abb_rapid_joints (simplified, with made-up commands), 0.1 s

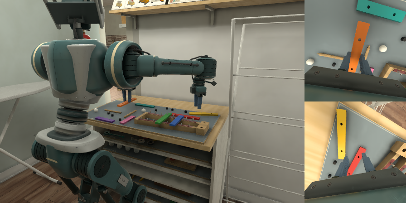R joints 82 53 -92 76 -92 81 76, 528 -364 84, -1 1 -100, -79 -61 0, 40. L joints 63 24 -69 96 -114 102 -116, 454 80 85, 0 1 -100, -1 -100 -1, 27. Torso joints 352. Base. Camera -611 -674 460, 84 45 -29, 47 -88 -2
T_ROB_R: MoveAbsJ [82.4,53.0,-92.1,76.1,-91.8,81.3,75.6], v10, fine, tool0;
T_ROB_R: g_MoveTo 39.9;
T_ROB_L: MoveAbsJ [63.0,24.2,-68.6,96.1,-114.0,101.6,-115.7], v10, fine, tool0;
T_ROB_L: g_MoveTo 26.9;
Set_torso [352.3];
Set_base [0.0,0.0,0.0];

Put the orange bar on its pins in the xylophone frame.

T_ROB_R: MoveAbsJ [81.7,44.8,-91.9,59.4,-91.4,80.8,79.7], v800, fine, tool0;
T_ROB_L: MoveAbsJ [66.5,17.2,-74.0,96.2,-111.4,100.1,-106.8], v400, fine, tool0;
T_ROB_L: g_MoveTo 18.3;
